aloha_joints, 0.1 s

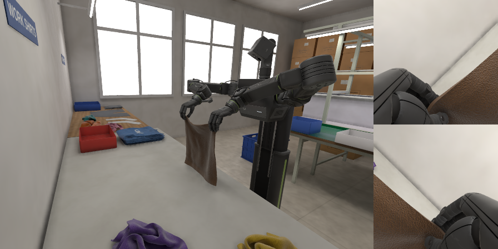R joints 96 58 -99 136 38 -73 83, 485 -152 299, 26 2 -96, 96 9 26, 0, tips 14 37 102, 19 50 105, 4 49 104, -11 45 102, -23 46 92. L joints 116 42 -120 134 40 -71 103, 483 104 298, 27 -2 -96, -96 7 -27, 0, tips 15 -36 103, 18 -48 105, 4 -48 105, -10 -43 102, -23 -45 92. Torso joints 793. Base. Camera 981 732 514, -48 -84 -24, -87 49 3
[2.019, 0.735, -2.091, 2.345, 0.690, -1.238, 1.793, 0.00, 0.015, -0.036, 0.103, 0.018, -0.048, 0.105, 0.004, -0.048, 0.105, -0.010, -0.043, 0.102, -0.023, -0.045, 0.092, 1.678, 1.007, -1.726, 2.373, 0.656, -1.280, 1.450, 0.00, 0.014, 0.037, 0.102, 0.019, 0.050, 0.105, 0.004, 0.049, 0.104, -0.011, 0.045, 0.102, -0.023, 0.046, 0.092, 0.793, 0.000, 0.000, 0.000]

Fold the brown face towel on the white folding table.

[1.910, 0.626, -2.095, 1.916, 0.777, -0.978, 1.589, 0.00, 0.015, -0.051, 0.096, 0.017, -0.038, 0.101, 0.004, -0.044, 0.103, -0.010, -0.043, 0.102, -0.023, -0.045, 0.092, 1.627, 0.835, -1.736, 1.934, 0.742, -1.061, 1.278, 0.00, 0.015, 0.048, 0.096, 0.017, 0.039, 0.101, 0.003, 0.046, 0.102, -0.011, 0.046, 0.102, -0.023, 0.047, 0.092, 0.791, 0.000, 0.000, 0.000]
